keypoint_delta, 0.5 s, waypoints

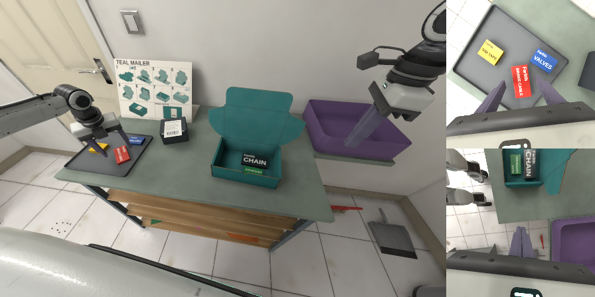R 353 286 291, 0 100 0, 40 0 91, 0. L -451 464 430, -10 98 14, 82 0 58, 84. Base. Head 14 47. Camera 512, 0 73 68, 100 0 0

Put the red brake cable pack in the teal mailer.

R500500500498500496502500505 L502526497488501490514501509 B500500500
